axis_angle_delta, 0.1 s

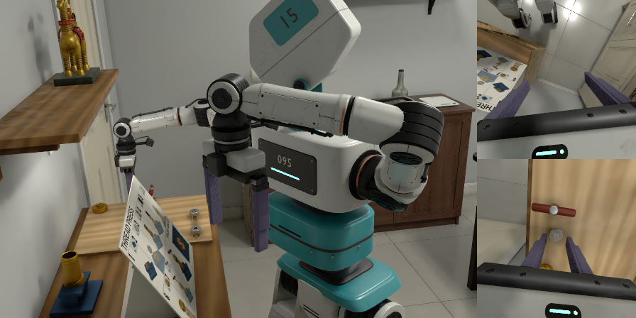R 225 -745 67, 0 0 -100, 50 86 0, 44. L 411 159 359, 0 0 -100, 0 100 0, 128. Base. Camera 892 840 810, -55 -76 -35, -80 60 -6

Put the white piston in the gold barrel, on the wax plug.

right position: 0.0 0.1 -1.8; rotation: -0.37 -0.92 0.16 0.1
left position: 0.0 0.0 0.0
base: 0.0 0.0 0.0
